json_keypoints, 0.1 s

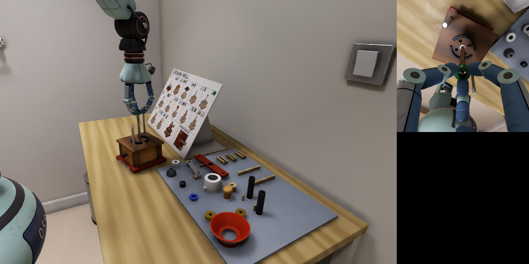R 382 255 193, -1 0 -100, 17 -99 0, 16, tips 0 -17 146, 14 8 146, -14 8 146. Base. Camera 210 -494 428, 43 81 -39, 89 -46 3
{"arm": {"points": [383.2, 254.2, 312.7, 379.0, 272.6, 192.8, 385.1, 236.7, 192.6], "thumb": [0.0, -16.5, 145.9], "index": [14.3, 7.8, 145.9], "middle": [-13.8, 7.9, 146.1]}, "base": [0.0, 0.0, 0.000]}

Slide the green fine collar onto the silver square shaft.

{"arm": {"points": [383.2, 254.3, 306.6, 380.2, 265.2, 186.7, 383.8, 244.1, 186.6], "thumb": [0.0, -9.1, 142.7], "index": [5.2, 2.2, 141.4], "middle": [-4.7, 1.2, 141.1]}, "base": [-0.1, 0.0, 0.000]}
